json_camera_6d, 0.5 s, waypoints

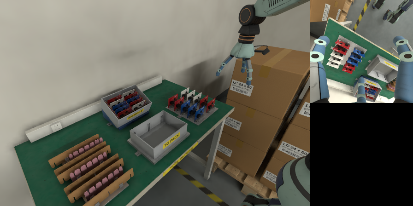R 382 -132 794, 1 84 54, -70 39 -59, 142, tips 0 -82 147, 71 41 147, -71 41 147. Base. Camera 627, -1 -84 -54
{"arm": {"position": [0.382, -0.132, 0.794], "rotation": [0.710, 0.377, -0.595, -0.704, 0.393, -0.592], "gripper": 0.142, "thumb": [0.000, -0.082, 0.147], "index": [0.071, 0.041, 0.147], "middle": [-0.071, 0.041, 0.147]}, "base": [0.000, 0.000, 0.000]}

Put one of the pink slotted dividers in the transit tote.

{"arm": {"position": [0.381, -0.132, 0.793], "rotation": [0.710, 0.376, -0.595, -0.704, 0.394, -0.591], "gripper": 0.142, "thumb": [0.000, -0.082, 0.147], "index": [0.071, 0.041, 0.147], "middle": [-0.071, 0.041, 0.147]}, "base": [0.082, 0.082, 0.002]}
